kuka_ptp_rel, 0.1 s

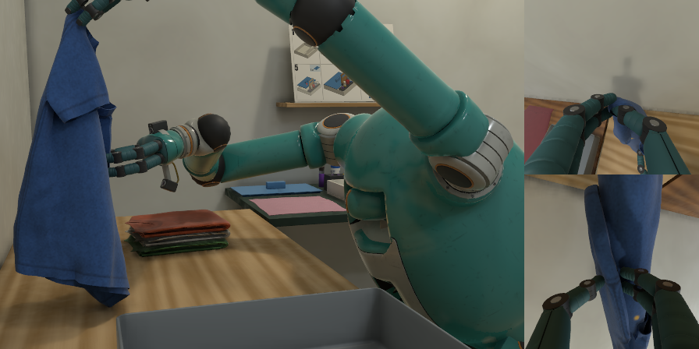R joints 95 46 -47 115 16 -65 -28, 646 31 238, 88 45 -17, -45 89 1, 20, tips 0 -18 145, 12 20 146, -12 19 146. L joints 157 36 -81 55 -115 100 -48, 672 86 471, 74 35 -57, 17 -93 -34, 0, tips 0 6 146, 12 -1 147, -12 -4 148. Torso joints 351. Base. Camera 686 1007 357, -30 -94 -14, -95 30 0

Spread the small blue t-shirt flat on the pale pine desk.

R: GRIP(13.1)
R: SET_thumb({thumb_x 0.0, thumb_y 1.3, thumb_z 0.0})
R: SET_index({index_x 0.0, index_y -1.2, index_z 0.0})
R: SET_middle({middle_x 0.0, middle_y -1.1, middle_z 0.0})
